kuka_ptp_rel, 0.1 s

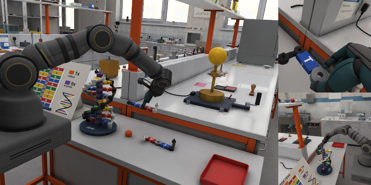R joints 28 60 -3 64 54 60 -70, 581 -133 127, -15 40 -90, 94 33 -1, 14, tips 13 20 104, 13 57 105, 5 37 53. Torso joints 573. Base. Camera -341 -646 487, 83 49 -27, 52 -85 7

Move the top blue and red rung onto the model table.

PTP_REL {A1 0.41, A2 3.04, A3 0.41, A4 -2.37, A5 -0.40, A6 0.42, A7 -1.40}
GRIP(0.1)
